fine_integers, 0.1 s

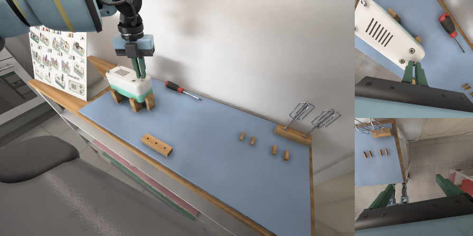R 417 -350 297, -1 0 -100, 0 -100 0, 110. L 534 338 168, 0 0 -100, 39 -92 0, 8. Base. Head 25 48. Camera 186 33 426, 61 28 -74, 42 -91 0
41698,-34973,29744,-31379,-10,81,11000,53365,33823,16795,30784,6204,-29,781,0,0,0,4368,8378

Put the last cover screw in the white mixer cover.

41699,-34980,29744,-31378,-10,80,11000,53365,33822,16295,30787,6203,-30,0,12,1,0,4342,8381
